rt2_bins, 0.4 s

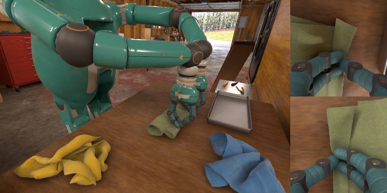R 520 -48 830, -1 0 -100, -100 -1 1, 0, tips 0 -8 144, 12 1 145, -12 1 146. L 522 84 833, 0 -1 -100, 100 0 0, 0, tips 0 9 144, 12 -1 145, -12 -1 146. Base. Camera 655 -511 1138, -47 78 -41, 85 53 3

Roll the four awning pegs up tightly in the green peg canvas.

0 130 128 128 128 128 128 255 128 122 132 128 134 131 128 134 131 130 129 127 128 128 130 255 128 134 132 128 122 131 128 122 131 128 128 128
